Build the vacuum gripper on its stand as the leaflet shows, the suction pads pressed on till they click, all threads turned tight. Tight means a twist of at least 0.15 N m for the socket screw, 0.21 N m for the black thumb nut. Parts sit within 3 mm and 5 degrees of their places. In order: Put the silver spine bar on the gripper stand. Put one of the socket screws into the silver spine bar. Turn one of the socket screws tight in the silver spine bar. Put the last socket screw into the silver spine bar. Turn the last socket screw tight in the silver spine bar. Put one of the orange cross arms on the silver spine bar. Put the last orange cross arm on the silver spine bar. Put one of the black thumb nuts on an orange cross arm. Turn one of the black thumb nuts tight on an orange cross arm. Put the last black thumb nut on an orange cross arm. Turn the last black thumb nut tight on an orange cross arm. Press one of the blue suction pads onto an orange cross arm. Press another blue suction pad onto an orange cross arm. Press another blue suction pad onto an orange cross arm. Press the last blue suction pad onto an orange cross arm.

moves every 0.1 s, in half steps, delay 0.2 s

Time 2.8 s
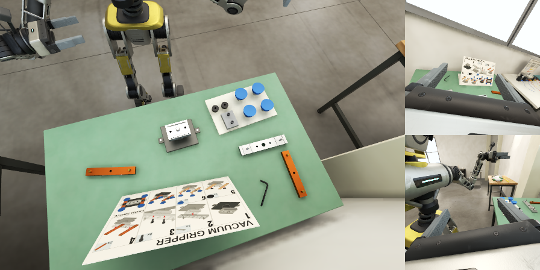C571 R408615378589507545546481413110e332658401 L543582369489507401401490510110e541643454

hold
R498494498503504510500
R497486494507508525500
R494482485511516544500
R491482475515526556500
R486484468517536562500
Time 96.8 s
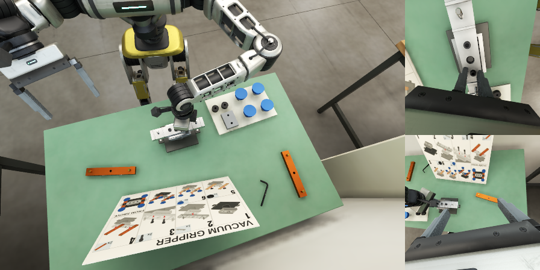C571 R424608305531582451415500447110e349605339 L489669317500600500500500600022e551612354

L502504498498382500500
L500504500500382500500e500500500
L498504498500382500500
L500504498500384498500
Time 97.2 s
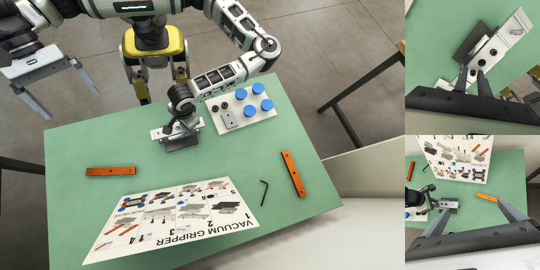C571 R424607305531582451415500447110e349605339 L490669317501600500422500563022e551613354

L502504500500384500500
L502504498498382500500
L502504496500382498500
L500504500500390500478
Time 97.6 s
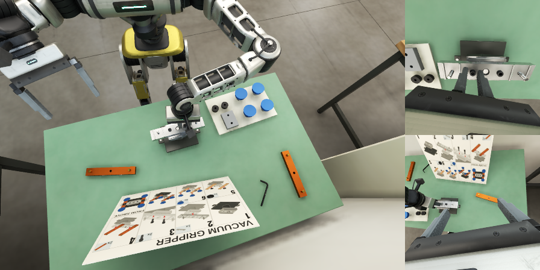C571 R424607305531582451415500447110e349605339 L489669317500600500402500480022e551614354

L500504498500430500500
hold
hold
L502504500500508498500
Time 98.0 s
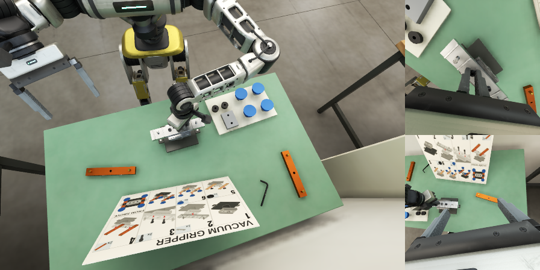C571 R424608305531582451415500447110e349605339 L489669317500600500441500419012e551616354

L502504500500550498500
L502504500500596500500
L502504500500616500500
L502504500500620500500e498490498
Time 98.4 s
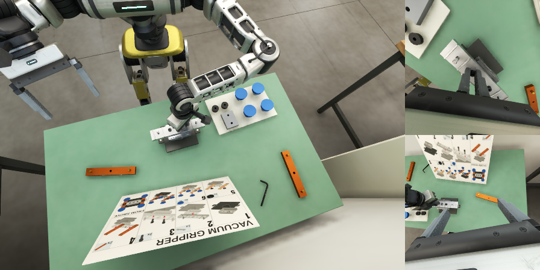C571 R424608305531582451415500447110e349605339 L489669317500600500431500428011e551616354

L502504500500620500500
L502504500500620500500
L502504500500620500500
L502504500500620498500
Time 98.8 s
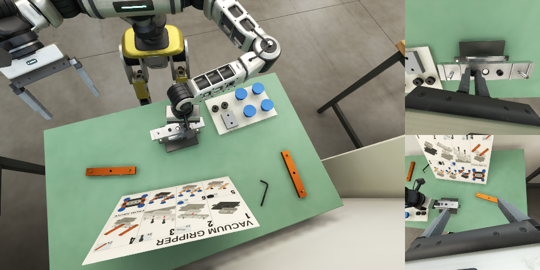C571 R424607305531582451415500447110e349604339 L489669317500600500400500507011e551614354

L502504498500622500500
L502504500502622500500
L502504500500622498500
L502504498500622500500e498490498
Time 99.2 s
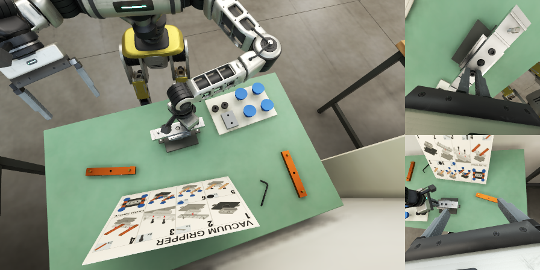C571 R424608305531582451415500447110e349604339 L489669317500600500442500582012e551613354

L500504500502622500500
L500504500500622500500
L500504500500622500500
L500504500502622500500
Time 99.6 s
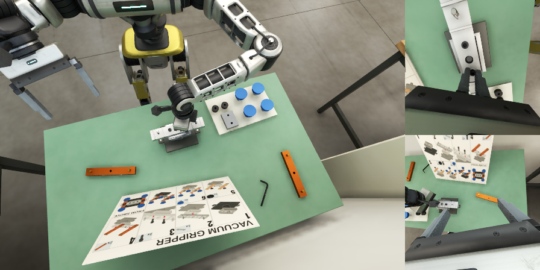C571 R424607305531582451415500447110e349604339 L490669317500600500527500596013e551611354

L500504502502622498500
L500504502500622500500
L500504502502622500500
L502504502502622498500e498492498
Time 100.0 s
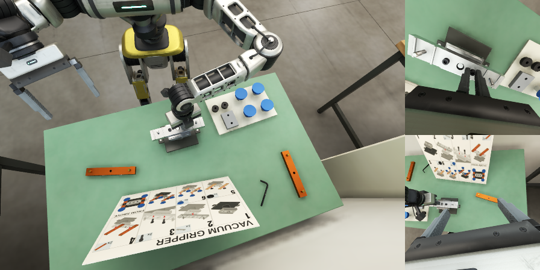C571 R424608305531582451415500447110e349604339 L490669316500600500592500539013e551611354

L502504502500622500500
L502504502500612500500
L504504502500572498500
hold
